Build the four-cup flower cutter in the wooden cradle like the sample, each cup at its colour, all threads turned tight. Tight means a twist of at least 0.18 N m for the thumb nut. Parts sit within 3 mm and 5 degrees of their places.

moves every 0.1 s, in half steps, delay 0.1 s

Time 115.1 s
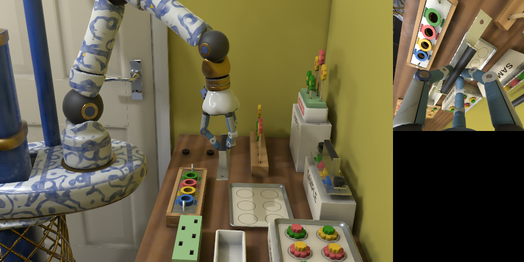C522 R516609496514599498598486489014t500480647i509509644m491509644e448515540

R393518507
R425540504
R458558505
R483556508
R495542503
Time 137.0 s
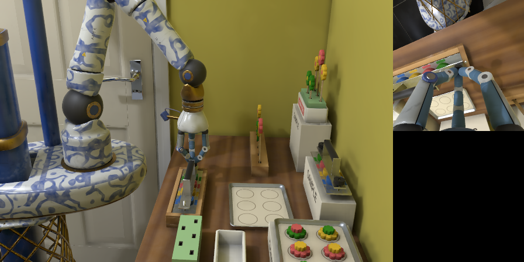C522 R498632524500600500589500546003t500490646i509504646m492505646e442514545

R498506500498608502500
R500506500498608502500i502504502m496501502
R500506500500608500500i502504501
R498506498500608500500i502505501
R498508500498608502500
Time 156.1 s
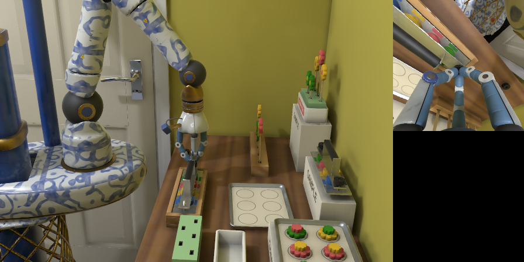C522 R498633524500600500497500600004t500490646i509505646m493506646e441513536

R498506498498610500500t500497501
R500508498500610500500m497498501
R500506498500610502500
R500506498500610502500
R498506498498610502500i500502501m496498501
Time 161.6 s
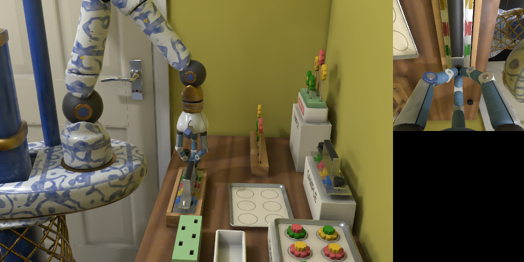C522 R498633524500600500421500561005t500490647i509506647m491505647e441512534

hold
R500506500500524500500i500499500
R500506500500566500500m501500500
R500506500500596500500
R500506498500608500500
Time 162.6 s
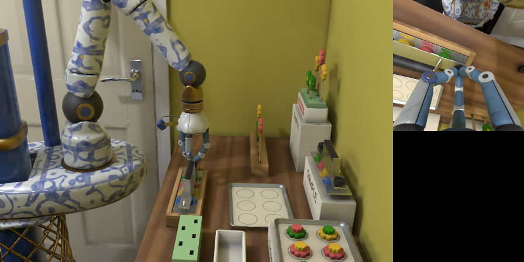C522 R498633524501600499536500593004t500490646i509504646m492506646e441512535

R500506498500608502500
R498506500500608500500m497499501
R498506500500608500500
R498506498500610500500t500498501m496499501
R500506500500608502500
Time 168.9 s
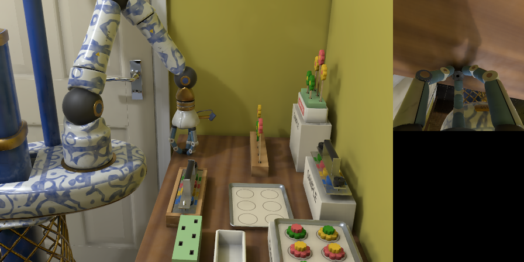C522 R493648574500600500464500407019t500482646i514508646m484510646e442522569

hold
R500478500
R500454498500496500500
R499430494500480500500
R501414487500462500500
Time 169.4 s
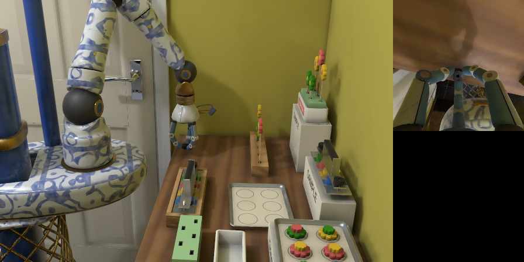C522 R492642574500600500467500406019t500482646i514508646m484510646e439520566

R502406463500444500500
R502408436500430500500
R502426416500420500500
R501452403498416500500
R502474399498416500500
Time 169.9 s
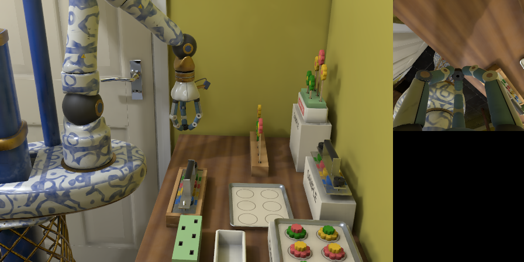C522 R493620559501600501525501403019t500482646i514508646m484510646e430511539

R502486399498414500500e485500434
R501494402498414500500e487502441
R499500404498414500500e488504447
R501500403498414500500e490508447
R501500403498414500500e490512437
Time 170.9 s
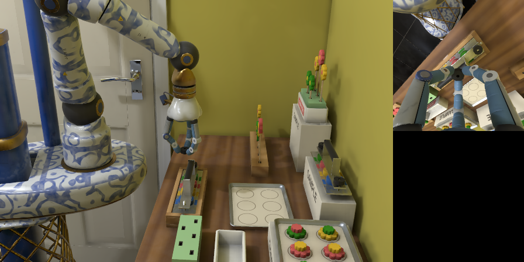C522 R492617507500600501597500525019t500482646i514508646m484510646e421517498

R502506381498418498500e476562401
R501516385498428500500
R502526395498442500500
R501538422498464498500
R501548449498480498500
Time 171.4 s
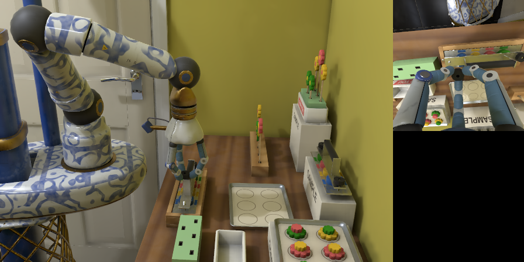C522 R492622478500600501563499578019t500482646i514508646m484510646e416532474

R500546473
R502536491
R500518500
hold
hold
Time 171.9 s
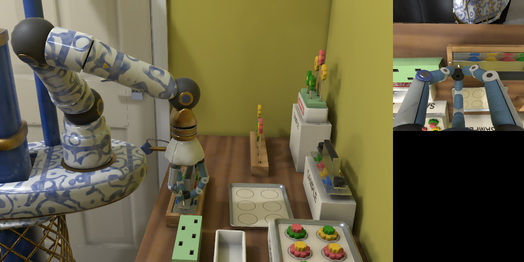C522 R492631473500600500558500581019t500482646i514508646m484510646e417538468

hold
R498502500
R497506503
R495508503
R497508503t500510495i488492493
R498510500
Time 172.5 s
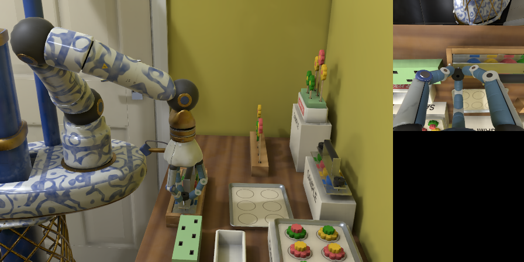C522 R492632473500600500559500581019t500482646i514508646m484510646e417538468

R500510500
R500510500
R500512500
R500510500
R500508500
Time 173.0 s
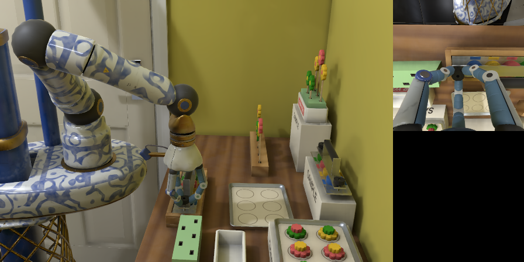C522 R492635473500600500558500581019t500483646i514508646m484510646e418539468

hold
R500498500
hold
hold
R500500500
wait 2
Rt500505498i493496497m507496497
Rt500501500i499500500m501500500
Rt500499500i501500500m499500500
Rt500499500i501501500m499501500
Rt500498500i502501500m498501500
Rt500498500
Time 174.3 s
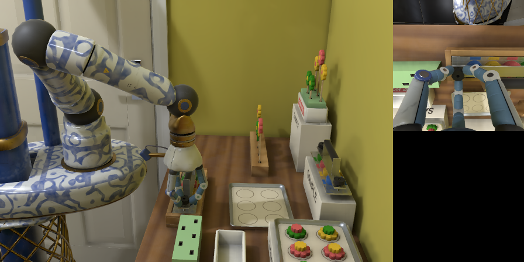C522 R492635474500600500559500581022t500481646i516509647m482511646e418539468

Rm498501500
Rt500498500i503502500m499500500
hold
Rt500498500
R500494500
R500482500
R500472500t500505500i495497500m504498500
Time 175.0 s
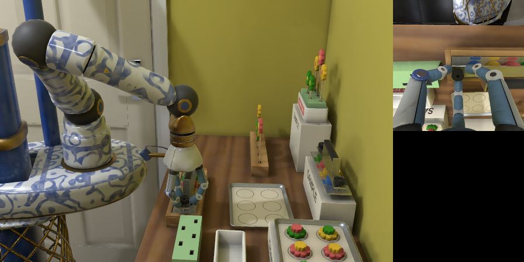C522 R492635474500600500559500581029t500477646i520511647m480511646e418539468

R500470500t500510500i490494500m509495500
R500476500500484500500t500511500i490494500m510494500
R502488500500452500500t500502499i496498498m503498499
R502500498500428500500t500505498i492495496m508496497
R502504498500418500500t500503500i498499500m503499500
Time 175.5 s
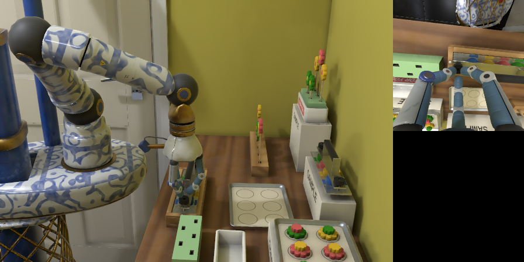C522 R492629474500600500545500589010t500487646i511506647m488507646e416538468

R500504500500416500500t500503500i497498499m503498499
R500502500500418500500t500504498i495497497m505497497
R502504500500416500500t500499501i501501501m499500501
R502504498500416500500t500501500i498499500m502499500
R502504500500416500500t500504499i495497498m505497498e497540476
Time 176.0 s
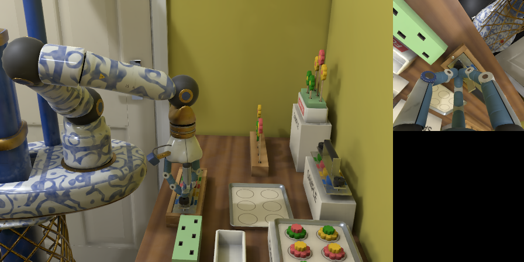C522 R492630473500600500478500598001t500490645i507504644m493504644e414548461

R500502500500418498500t500500501i502501501m499501501
R500506500500426500500t500501500i499500500m501500500
R500514500500442500500t500499501i503502501m498502501
R502516500500464500500m499501501
R500508500500484500500i502501501
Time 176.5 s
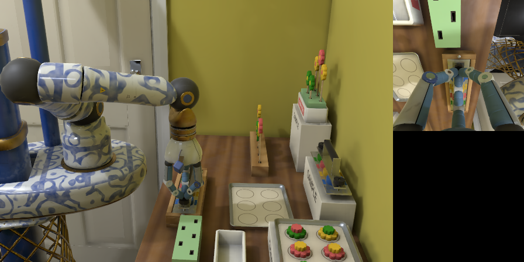C522 R492632473500600500416500554002t500490646i507504646m492504646e414557456

R498504500500496500500t500498501
Rm499501501
hold
R500506500500522500500t500498501i501501501m498502501
R500506500500564502500t500497502i502501502
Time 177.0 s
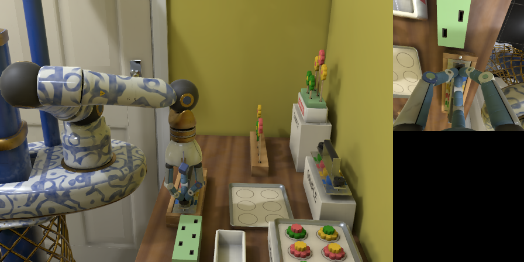C522 R492632473501600500412501548003t500491646i508505646m492504646e413558456

R500508500500596502500m498502502
R500508500500610500500
R500508500500612500500m497501502
R500506500500612500500t500496502i502502502
R500506500500612502500
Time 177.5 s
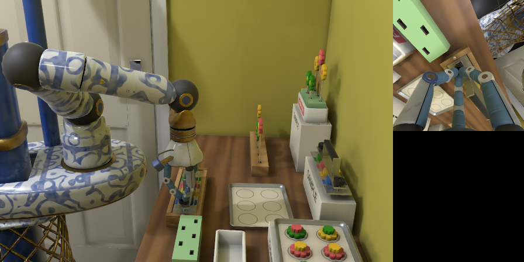C522 R492632473501600500463501593003t500491646i509504646m492505646e415548461

R500506502500610500500i501503502m496502502
R500508502500612500500
R500506500500612500500t500496502i501504502
R500506500502612500500i501505502
R500506502502612500500
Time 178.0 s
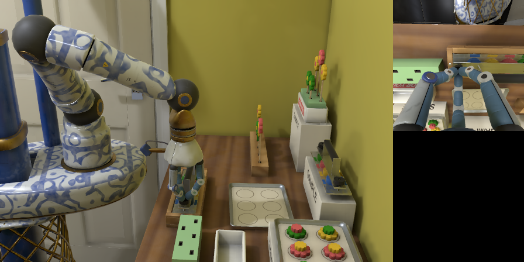C522 R492632473500600499566500575004t500490647i509503647m491505647e418536471

R500506502500612500500i502506501
R502506502500612502500
R502508500500612500500
R500506500500612500500t500497501
R500506502500612500500
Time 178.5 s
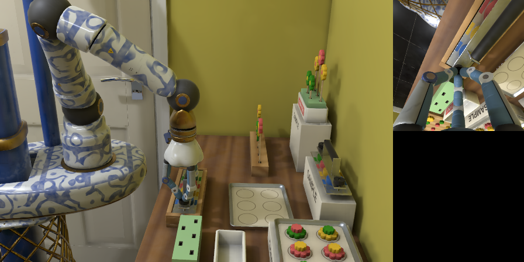C522 R492632473500600500599500484005t500489647i509507647m491505647e424526482

R500508502500610500500
R500506500500612500500t500499500i502502501m497502501
R500506500500612500500t500502499
R500506500500612500500i502501502
R500506500500612500500
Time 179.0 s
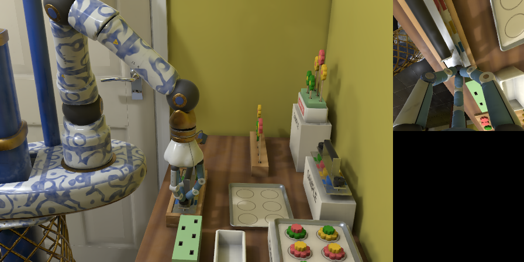C522 R492632473500600500539500408007t500487647i509506646m491506646e429521491

R500506500500614502500m496501502
R498506500500612502500t500501500m496500502
R498506500500612502500i502502502
R498506502498612500500
R498508502498610500500m497499502
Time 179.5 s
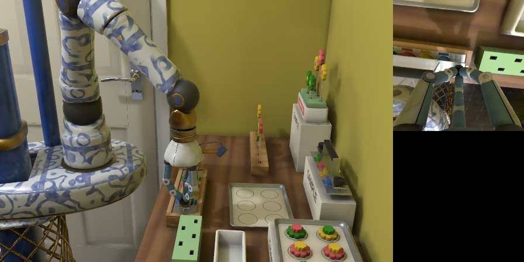C522 R492632473500600500443500418006t500489647i509505646m491507646e434518497

R498506502500612502500
R498506502502592502500
R500506502500550500500t500501499m496499502
Ri501503502
hold
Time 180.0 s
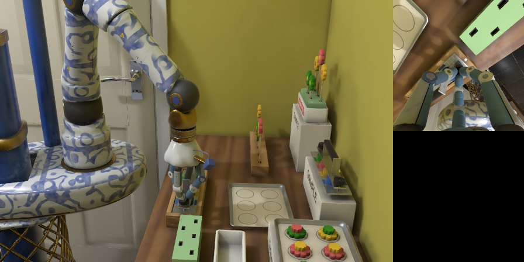C522 R492632473500600500401500484006t500489647i510505647m492506647e436517501

Rm495498502
R500500500500488500500
R500496502502464500500e483506477
R500496500502434500500i501503501m497500501e467514454
R500498498502406500500m499501500
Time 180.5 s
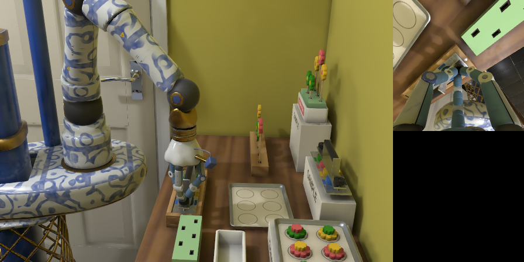C522 R492631473500600499403500478006t500490646i510506648m489504648e435517500

R500498498500390500500i499499498m503501498
R502498500500384498500i499498498
R500500500502382498500
R500500500502382500500i500499500
R500500500502382500500i500499500m501500500
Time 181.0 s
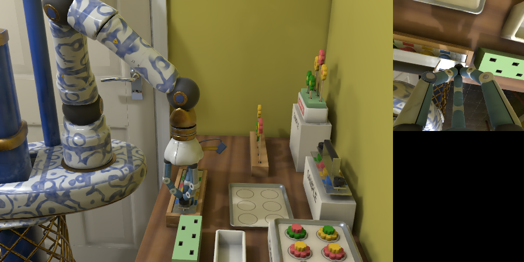C522 R492631473500600500470500405006t500490646i509506647m490505647e428522489

R500500500502384500500
R500500498500382500500
R500500500500382498500
R500500500502382500500
R500500500500382500500
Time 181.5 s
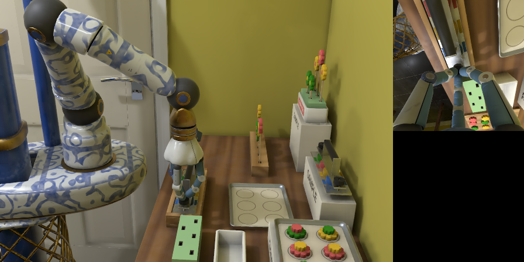C522 R492631473500600500570500429005t500490646i510505647m491505647e421530477

R502500500500382500500
R500500500500384500500
R500500500500382500500
R500500500500380500500
R500500500500380500500
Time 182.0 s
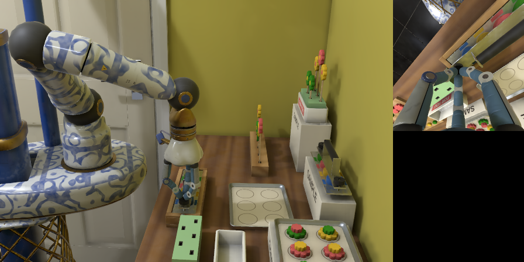C522 R492631473500600500596500529005t500490646i510505647m491505647e416541466

R500500500500384500500e492550465
R500500500500382500500
R500500500500382500500
R500500500500384500500e499548476
R500500500500384500500
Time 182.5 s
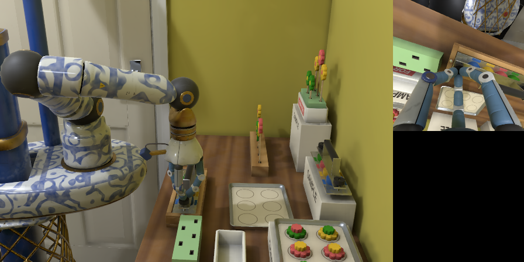C522 R492631473500600500517500599005t500490646i510505647m491505647e414554457

R500500500500382500500
R500500500500382500500e501514494
R500504500500396500500
R500512500500426500500e502498502
R500516500500458500500e501484506
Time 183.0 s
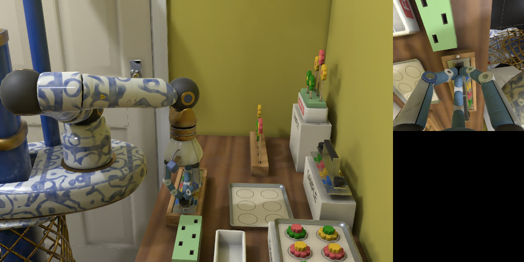C522 R492631473500600500423500564005t500490646i510505647m491505647e414562454

R500508500500482500500
R500508500
Rm500502501
hold
R500506500500522500500
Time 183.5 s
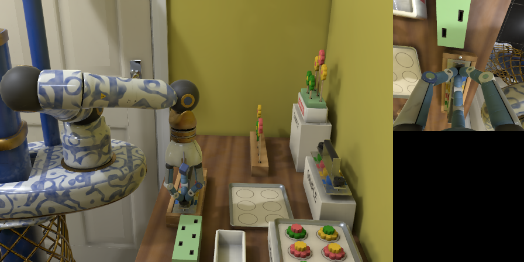C522 R492632473500600500412500547004t500489646i509505646m491504646e414560455

R500506500500564500500i500500501
R500508500500596500500m499503501
R500508500500610500500
R500506500500612500500i500502501
R500506502500612502500m497501501
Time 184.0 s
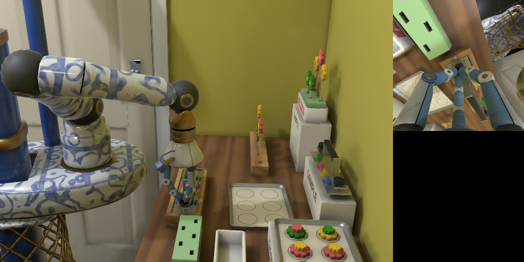C522 R492632473500600500463500593004t500489646i509503646m492506646e414552458

R500506502500610502500i500504502m497500502
R500506502500612500500
R500508502500612500500t500501500i500505502m496500502
R502508502500612500500i500506502
R502506500500612502500m496500502
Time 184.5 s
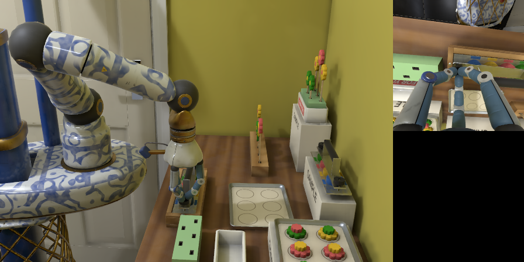C522 R492632473500600500558500581004t500489647i509502646m492506646e417540467

R502506500500612502500i501507502
R502508500500610500500i501508502m495500502
R502506500498612500500t500502499
R502506500500612500500i501509502
R502508500500612500500
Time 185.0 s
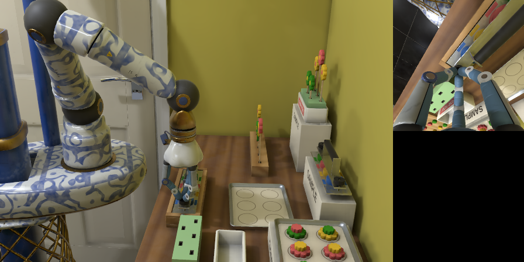C522 R492632473500600500600500494004t500489647i508503646m492506646e422529478

R502506500500612500500i502509503m495500503
R502506500500612500500i503508503m494500503
R500506500500610500500t500503499
R500508500500612502500i504506503
R500508500498612502500
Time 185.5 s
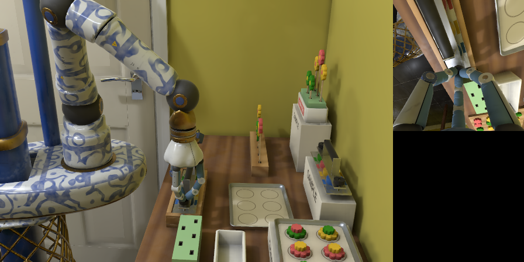C522 R492632473500600500548500412005t500489647i507507646m492506646e428522488

R500508500498612502500i505505503
R500508500500612500500i505504503
R498508500500610500500i506504503m494499503
R498506500500612502500i506503503
R498506500500612502500i506503503m493499503
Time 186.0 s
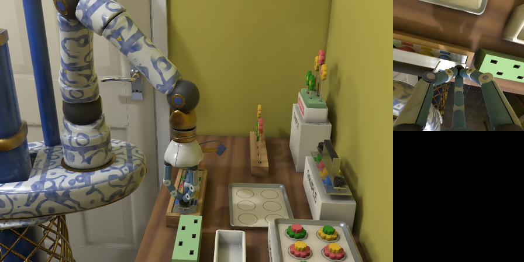C522 R492632473500600500461500408005t500489647i507507646m492506646e433519495

R498508500498612502500t500503498i506503503m492498503
R498508500498612502500i506502503
R498508502500592500500t500503498i507502503
R498508502500550500500m491498503
hold
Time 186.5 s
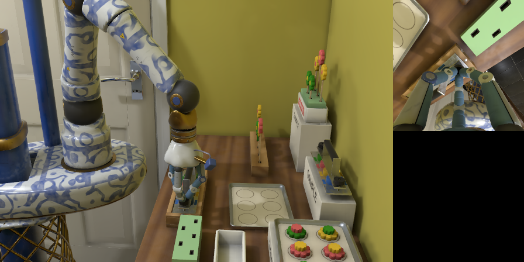C522 R492632473500600500401500483004t500488647i508506646m493506646e436517500

Rt500504498
Ri507502503m490498503
R500498500500490500500
R500494500502464500500t500505498m489498503e481506480
R500496502502432500500t500501500e467514454
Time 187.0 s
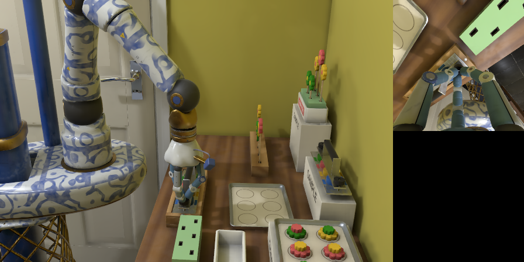C522 R492632473500600500402500482006t500490646i510506647m489504647e436517501

R500496500502406500500t500498501i498499499m502501499
R500498500500390498500i495498498m507502498e470516457
R500500500500384498500t500498501
R500500498502384500500m505501498
R500500498502384500500i498499499
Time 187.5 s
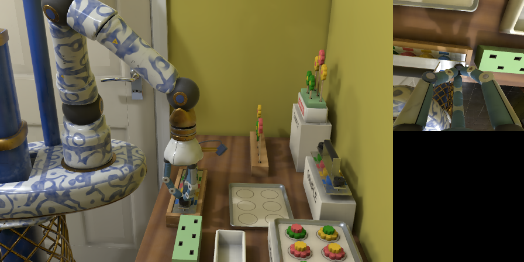C522 R492631473500600500450500413007t500490646i511506648m488505648e428521490

R500500500502382500500
R500500500500382500500
R502500500500384500500e482526465
R500500500502382500500
R500500500502382500500
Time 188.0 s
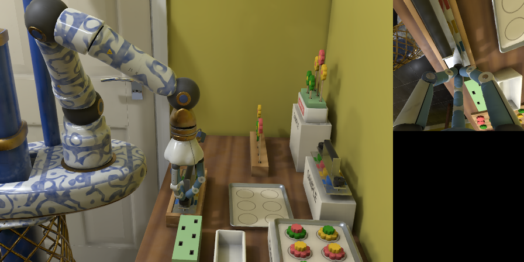C522 R492631473500600500562500422005t500490647i509505647m491505646e422528479

R500500498502384500500
R500500500500382500500
R500500500500384500500
R500500500500384500500
R500500500500382500500
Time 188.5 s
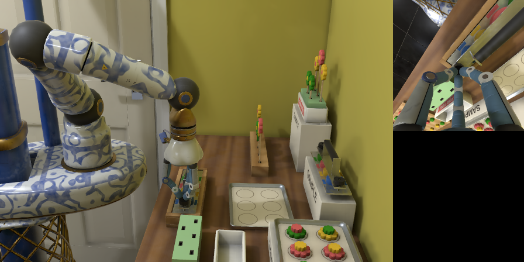C522 R492631473500600500598500519005t500490647i509505647m491505646e417539467

R500500500500382500500e490552463
R500500500502380500500
R500500500502382500500
R500500500500384500500
R500500500500382500500e501546475
